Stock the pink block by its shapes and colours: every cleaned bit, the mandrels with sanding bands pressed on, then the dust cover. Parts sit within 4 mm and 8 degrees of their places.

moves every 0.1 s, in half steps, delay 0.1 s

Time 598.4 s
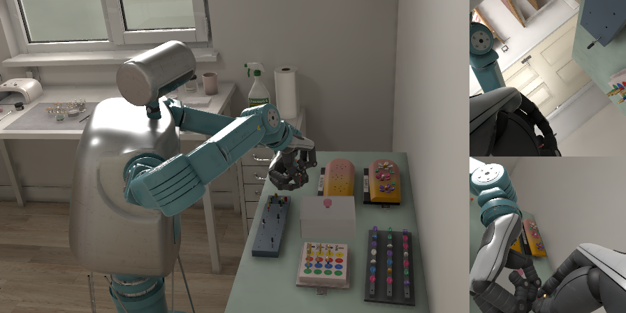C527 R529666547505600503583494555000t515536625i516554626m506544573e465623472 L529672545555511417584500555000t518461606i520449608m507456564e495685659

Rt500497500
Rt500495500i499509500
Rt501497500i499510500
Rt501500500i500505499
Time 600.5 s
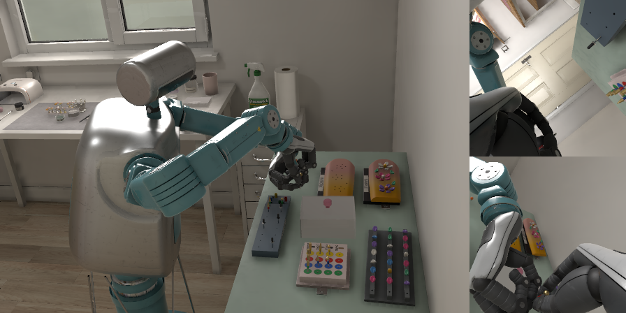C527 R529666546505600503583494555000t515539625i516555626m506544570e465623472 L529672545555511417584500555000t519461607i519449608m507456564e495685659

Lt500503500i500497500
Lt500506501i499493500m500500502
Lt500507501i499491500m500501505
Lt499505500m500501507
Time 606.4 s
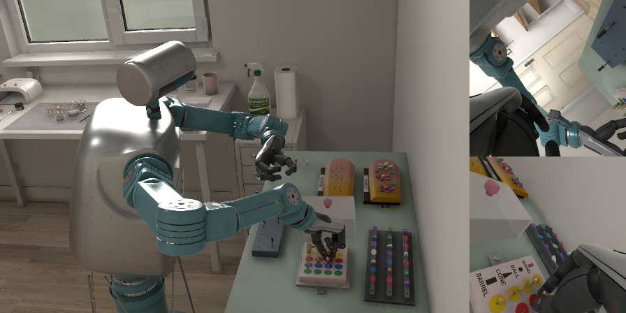C527 R542707522506600502597494523000t515538625i516555626m506544569e466642465 L521671557555511417584500555007t518469606i518437608m507457574e493685673

Rt500498500i500503500
Rt500495500i499506500m500500501
Ri499505500m500500502
Rm500499503
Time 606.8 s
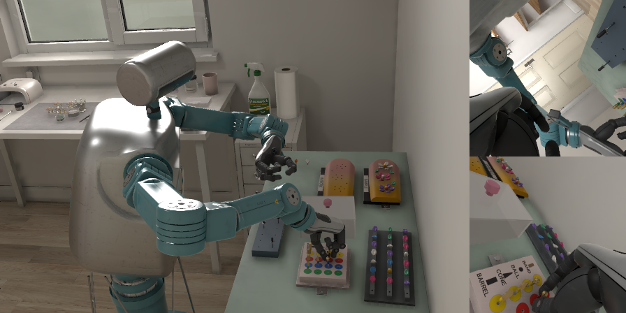C527 R542708522506600502597494523001t515535625i516558626m506544569e466642465 L521671557555511417584500555007t518469606i518437608m507457574e493685673

Rm500499503
Rm500500502 L498498502
R500494500m500500502 L495494509497490508500
R500486500 L492488519494480517500
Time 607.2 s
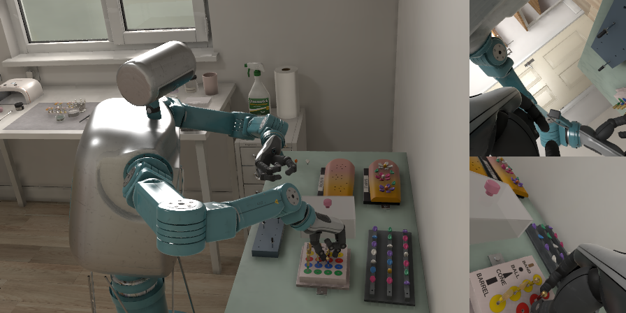C527 R542708522506600502597494523005t515532625i515561626m506543573e466642465 L520671558555511417584500555007t518469606i518437608m507457574e493685674

R500480500m500500501 L488484523494476521500
R500478500 L484484524492476521500
R500480500 L482484524492478523500
R500480500 L482482524490476523500
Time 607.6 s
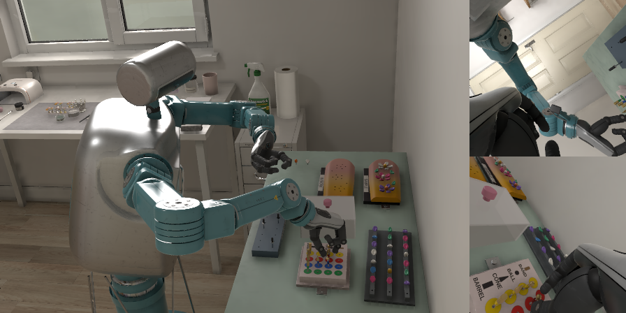C527 R542704522506600502597494523005t515532625i515562626m507543574e465641465 L519668562566515426572513568007t518469606i518437608m507457574e492677682

R500478500 L489480525490472523500
R500478500 L493480527491472525500
R500476500 L495480527493472525500
R500478500 L495482527492472523500
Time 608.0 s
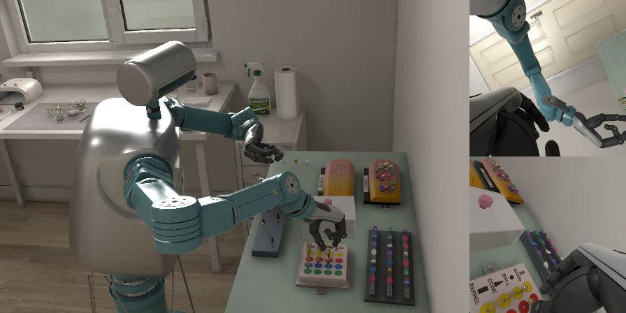C527 R542699522506600502597494523005t515532625i515562626m507543574e464640465 L516664569576525440553531579007t518469606i518437608m507457574e487693679

R498478502 L495480527490472523500
R497480506 L497480528490474523500
R495484511500498502500 L499482528492474523500
R494488515500496500500 L499482528492472523500
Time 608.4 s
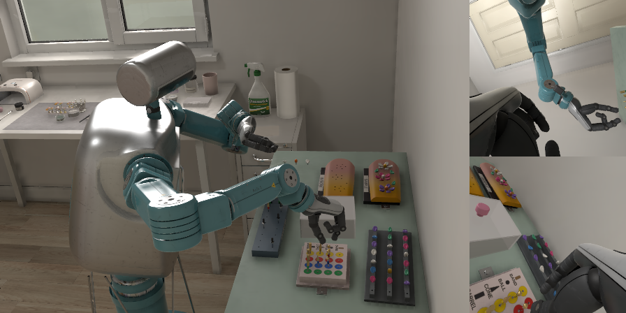C527 R542694523506600502597494523005t515532625i515562626m507543574e464638465 L515660576581535454530543585007t518469606i518437608m507457574e486698673

R490492517500494500500 L501482528492472523500e509494475
R488496517500492500500e502502500 L503482528492474523500e517476488
R490498519500492500500e504504500 L505482528492474523500e524460497
R490502519500492500500 L507482525492472523500e528452499
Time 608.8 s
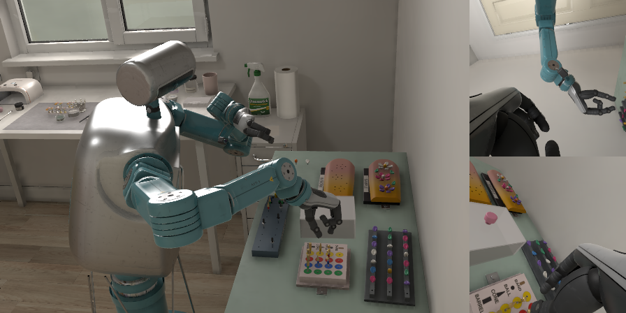C527 R540693526506600502596494527005t515532625i515562626m507543574e464638466 L516657582582546466507550586007t518469606i518437608m507457574e488696670

R490500519500492500500 L507480525492472523500e528448499
R488500519500492500500 L507480527492474523500e524444501
R488502519500494500500 L509482527492474523500e523442504
R490502519500494500500 L511482527492474523500e519440504
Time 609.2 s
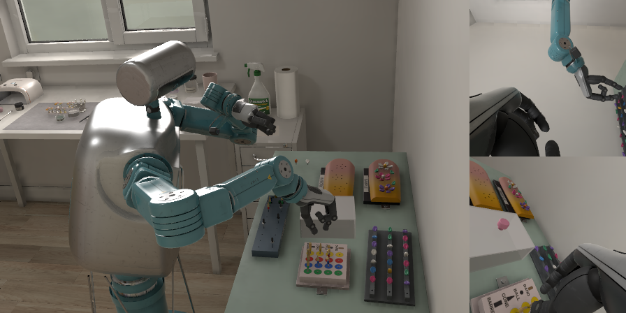C527 R537693531506600502594494534005t515532625i515562626m507543574e465637466 L517653589578560481478555581007t518469606i518437608m507457574e495682670

R490502519500492500500 L509482527492474523500e517440504
R488500519500492500500 L509482529492472523500e515438504
R488500519500492500500 L511482529492472523500e511440507
R490500519500492500500 L511482529492474523500e507440507
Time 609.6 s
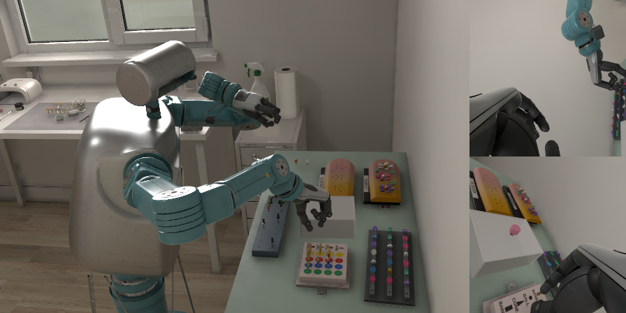C527 R535693534506600502592494538005t515532625i515562626m507543574e466636467 L519650594571570491456554572007t518469606i518437608m507457574e497672671

R490502519500492500500 L509482529492474523500e503442510
R490502519500492500500 L509482529492474523500e501444508
R488500519502492500500 L509482527492474523500e499444508
R488502519502492502500 L511482529492472523500e497448510
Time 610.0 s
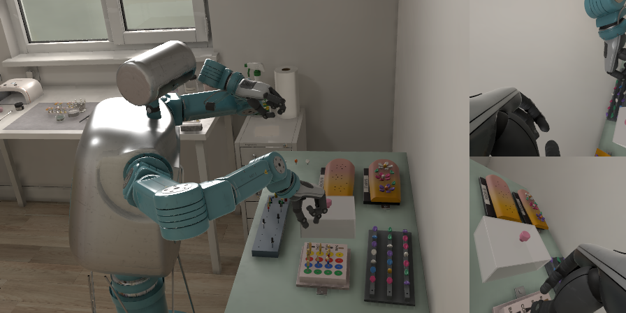C527 R533693539506600502590494543005t515532625i515562626m507543574e467635468 L520647601559581499435548558007t518469606i518437608m507457574e498660672

R490500519500492502500 L513482529492472523500e494446515
R490500519500492500500 L511482529490474523500e491452513
R488502519500492500500 L511484529490474523500e491456513
R490502517500492500500 L511484529492474523500e489456513
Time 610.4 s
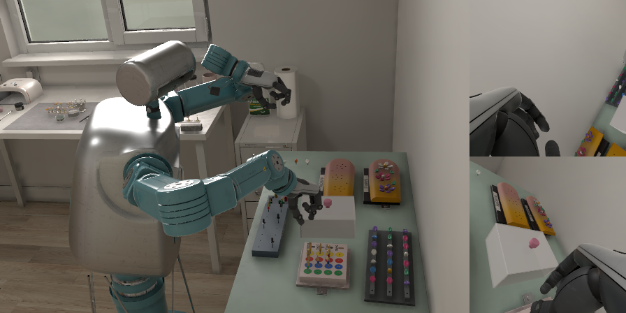C527 R531693543505600503587494549005t515532625i515562626m507543574e468633469 L522643607543590504417538540007t518469606i518437608m507457574e497648675

R490500517500492500500 L511482531492474523500e487456511
R488500519500492500500 L511482531492474521500e485458512
R488502519500494500500 L511484531492474521500e485460510
R490502519 L513484531492472523500e485460510
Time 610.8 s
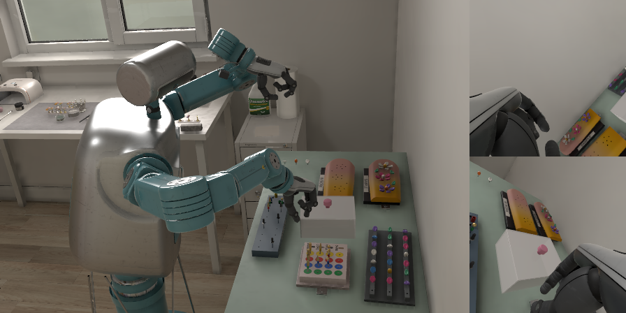C527 R528694547505600503584494554005t515532625i515562626m507543574e470631470 L524640615525597505405523518007t518469606i518437608m507457574e493637678

R490502519 L513484531492474523500e483460510
R490500519 L511484531492474523500e481460512
R490500515 L509484529492476519500e481462508
R493502509 L509488523494480517500e486472503
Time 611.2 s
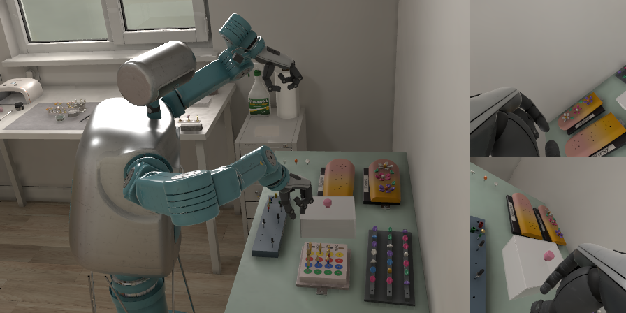C527 R526694551505600503584494555005t515532625i515562626m507543574e472630472 L526637621509600503400509500007t518469606i518437608m507457574e491631680

R498500504 L505492513495488511500e490482503
hold
L500500502
hold
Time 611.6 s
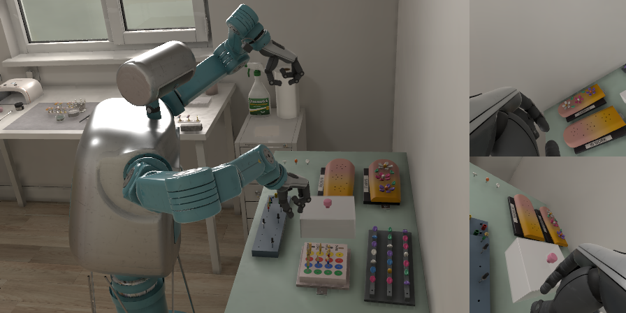C527 R525694552505600503584494555005t515532625i515562626m507543574e473630473 L527635624500600499400500490007t518469606i518437608m507457574e488627681

hold
B498505500
B493517500
B487532500
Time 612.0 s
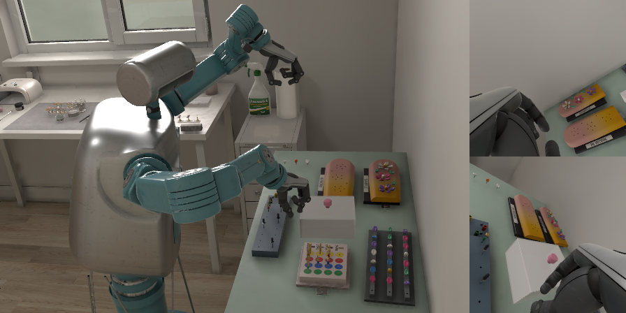C527 R525694553505600503584494555005t515532625i515562626m507543574e472630473 L526635625500600500400500490007t518469606i518437608m507457574e488627682

B482543500
R498498504 L498498504500500500500 B480549499
L500500500 B480549499
B482544500
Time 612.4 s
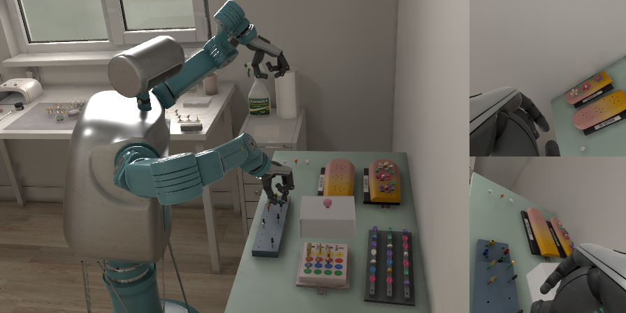C527 R515694572505600503584494554005t515532625i515562626m507543574e463630490 L516635643500600500400500491007t518469606i518437608m507457574e479627698

B486534500
B492520500
hold
hold
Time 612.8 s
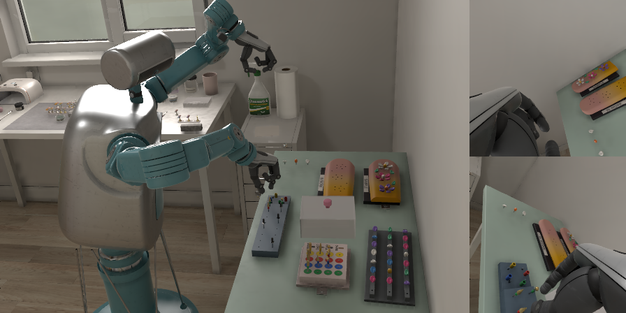C527 R508694585505600503584494554005t515532625i515562626m507543574e455629505 L510635656500600500400500491007t518469606i518437608m507457574e471627713

hold
hold
hold
hold
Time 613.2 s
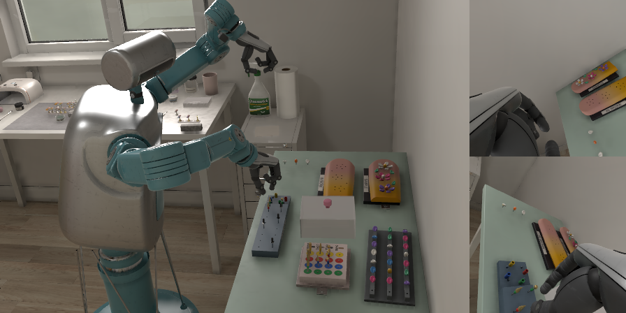C527 R508694584505600503584494555005t515532625i515562626m507543574e456630504 L510635655500600500400500491007t518469606i518437608m507457574e472627712

R500510502
R500524504
R500544502
R500556500
